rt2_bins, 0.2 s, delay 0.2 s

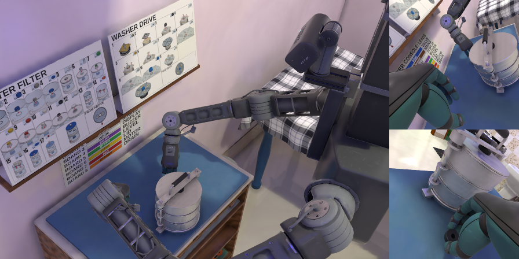R 581 -145 51, 0 0 -100, -30 96 0, 20, tips 15 29 124, 24 64 125, 6 65 126, -10 40 61. L 602 212 246, 0 0 -100, -29 96 0, 26, tips 15 -26 124, 21 -67 125, 4 -67 125, -12 -68 122. Base. Camera 156 933 1390, 23 -69 -68, -93 -37 7

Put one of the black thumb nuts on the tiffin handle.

0 138 145 154 129 128 100 241 128 128 128 128 129 128 128 128 128 128 128 128 128 128 128 128 128 128 185 128 128 128 128 128 128 128 128 128 128 128 128 128 128 128
